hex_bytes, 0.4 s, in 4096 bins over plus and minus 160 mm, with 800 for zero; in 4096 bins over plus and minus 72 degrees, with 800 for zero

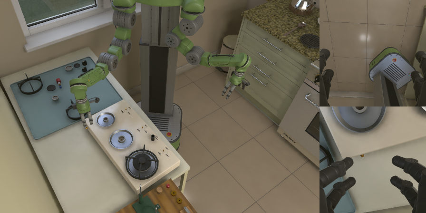R -372 1273 1016, 0 100 -2, 40 -2 -92, 59, tips 18 -37 146, 18 38 147, -18 37 147, -18 -38 146. L 518 1324 1309, 0 100 0, -81 0 -59, 126, tips 18 74 147, 18 -74 147, -18 -74 147, -18 74 147. Base. Camera 2235, 2 75 66, 100 -3 0

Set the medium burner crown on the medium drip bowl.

8093378C18008007C89E58008218078007E08038007ED8038008138038008037FF800800800000800800800800800800800800800800800800800800800
